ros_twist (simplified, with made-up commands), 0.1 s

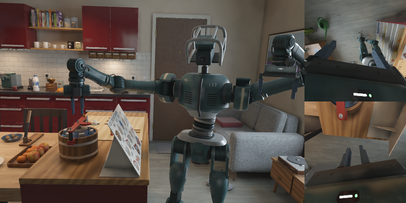R 556 -480 308, 0 -1 -100, -66 75 -1, 26. L 323 338 424, 0 0 -100, 0 -100 0, 110. Base. Camera 1352 195 564, -91 -36 -20, -37 93 3

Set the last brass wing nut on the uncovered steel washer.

right_twist: {linear: {x: -0.076, y: -0.065, z: 0.038}, angular: {x: -0.08, y: 0.01, z: 0.17}}
right_gripper: {position: 0.026}
left_twist: {linear: {x: 0.000, y: 0.000, z: 0.000}, angular: {x: 0.00, y: 0.00, z: 0.00}}
left_gripper: {position: 0.110}
cmd_vel: {linear: {x: 0.000, y: 0.000}, angular: {z: 0.00}}
